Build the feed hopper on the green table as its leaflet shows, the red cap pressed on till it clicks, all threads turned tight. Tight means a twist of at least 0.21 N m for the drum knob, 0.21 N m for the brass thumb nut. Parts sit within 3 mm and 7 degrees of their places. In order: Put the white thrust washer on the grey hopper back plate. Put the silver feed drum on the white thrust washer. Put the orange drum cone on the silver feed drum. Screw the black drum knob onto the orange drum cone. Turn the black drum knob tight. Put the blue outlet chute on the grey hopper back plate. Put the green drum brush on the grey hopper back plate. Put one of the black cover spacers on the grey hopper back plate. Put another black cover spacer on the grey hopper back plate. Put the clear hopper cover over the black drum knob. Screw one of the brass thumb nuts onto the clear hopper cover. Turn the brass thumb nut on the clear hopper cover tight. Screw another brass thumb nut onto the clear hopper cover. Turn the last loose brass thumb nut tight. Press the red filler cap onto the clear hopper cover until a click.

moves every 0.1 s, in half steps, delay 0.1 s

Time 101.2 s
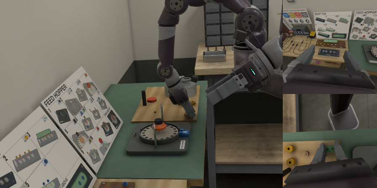C521 R538672633544590498495500400031e529552631 L531594475414551500513522597094e598506506

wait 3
R502480501
R500460500500496500500
R497448491500476500500
R492448480501454498500
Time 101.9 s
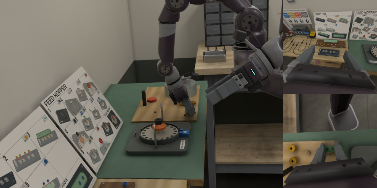C521 R538668633543590499496501400031e530549631 L531594475414551500513522597094e598506506

R487456475501440498500
R484468471501436498500
R484474473500434500500
R482476473500432500500
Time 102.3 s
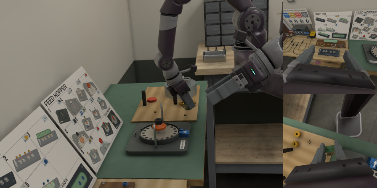C521 R535659628541590516534501406031e532541619 L531594475414551500513522597094e598506507

R482476473500432500500
R480476472500434500500
R475478473500434500500
R472482471500434500500
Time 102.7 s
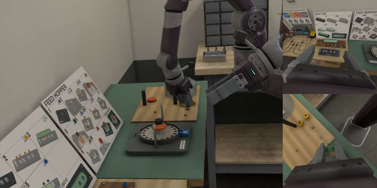C521 R530654622527590535578501438031e537536606 L531594475414551500513522597094e598506507

R465484471500434500500
R461486472500434500500
R455486472500434500500
R452488473500434500500
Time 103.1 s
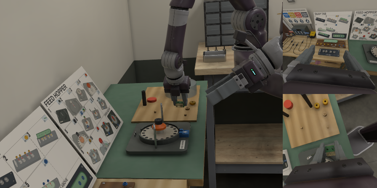C521 R524651616511590543597500476031e540534600 L531594475414551500513522597094e598506507

R446490471499432502500
R444494473499432502500
R439496473499434502500
R436498472500434500500
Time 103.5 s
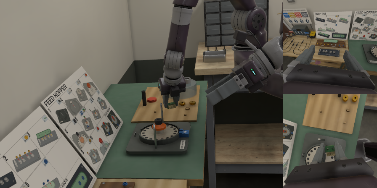C521 R511649610487590542595500530031e543533596 L531594475414551500513522597094e598506506

R432500471499434502500
R429500472499434502500
R429500472499432502500
R427502471499432502500
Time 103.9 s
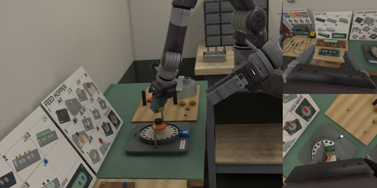C521 R496650603469590531571499571031e541535597 L531594475414551500513522597094e598506506

R427506471499434502500
R431512473499436502500
R443526476497444501500
R458540482497458501500
